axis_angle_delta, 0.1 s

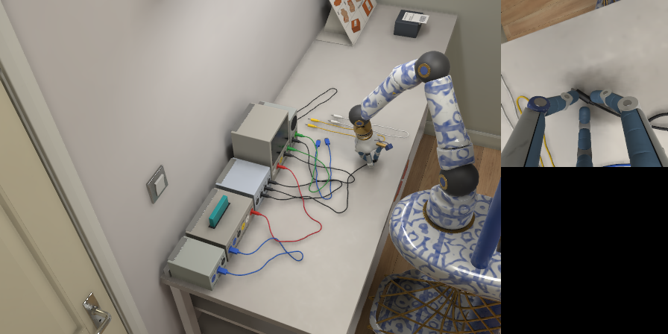R 372 -214 843, -18 -21 -96, 63 72 -27, 21, tips 0 -18 147, 16 9 146, -16 9 147. Base. Camera 68 1230 2287, 35 -61 -71, -90 -43 -8

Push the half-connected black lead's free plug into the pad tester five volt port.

position: -0.1 -0.2 -0.7; rotation: -0.63 -0.74 0.24 0.1; gripper: 2.1; thumb: 0.0 0.0 0.0; index: 0.0 0.0 0.0; middle: 0.0 0.0 0.0
base: 0.0 0.0 0.0
